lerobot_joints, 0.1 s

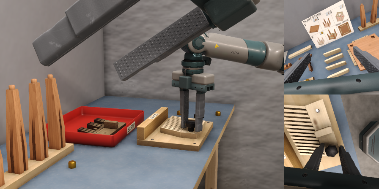R joints 87 39 -76 88 -93 101 153, 672 -259 53, 0 0 -100, -97 25 0, 44. L joints 8 87 50 137 -98 101 35, 436 508 350, 81 20 -55, 8 -97 -24, 128. Torso joints 566. Base. Camera 184 825 397, 51 -83 -20, -85 -52 0
{"right_j1.pos": 86.7, "right_j2.pos": 39.0, "right_j3.pos": -76.3, "right_j4.pos": 87.7, "right_j5.pos": -93.3, "right_j6.pos": 101.3, "right_j7.pos": 152.7, "right_grip.pos": 34, "left_j1.pos": 8.5, "left_j2.pos": 87.2, "left_j3.pos": 49.6, "left_j4.pos": 136.9, "left_j5.pos": -98.3, "left_j6.pos": 100.9, "left_j7.pos": 34.7, "left_grip.pos": 100, "t1.pos": 566.1, "forward.pos": 0.0, "left.pos": 0.0, "turn_left.pos": 0.0}

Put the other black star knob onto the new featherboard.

{"right_j1.pos": 86.7, "right_j2.pos": 38.9, "right_j3.pos": -76.3, "right_j4.pos": 87.6, "right_j5.pos": -93.3, "right_j6.pos": 101.3, "right_j7.pos": 153.3, "right_grip.pos": 35, "left_j1.pos": 8.5, "left_j2.pos": 87.2, "left_j3.pos": 49.6, "left_j4.pos": 137.0, "left_j5.pos": -98.3, "left_j6.pos": 101.0, "left_j7.pos": 34.7, "left_grip.pos": 100, "t1.pos": 566.1, "forward.pos": -0.1, "left.pos": 0.0, "turn_left.pos": 0.0}
